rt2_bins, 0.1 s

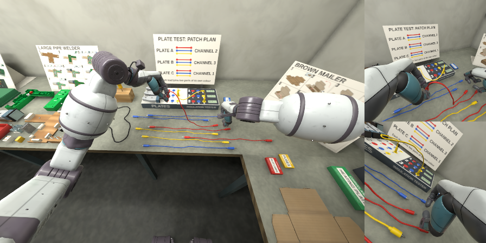R 668 -212 826, 6 -4 -100, 100 1 6, 2, tips 25 42 131, 27 76 133, 9 54 91. L 677 99 978, -10 -51 -86, -99 13 4, 0, tips 22 -46 153, 25 -71 155, 9 -56 78. Base. Camera 221 3 1352, 63 3 -78, 4 -100 0

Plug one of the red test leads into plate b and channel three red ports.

0 128 128 128 128 128 128 234 128 128 128 128 128 128 128 128 128 128 128 128 128 128 128 255 128 128 128 128 128 128 128 128 128 128 128 128
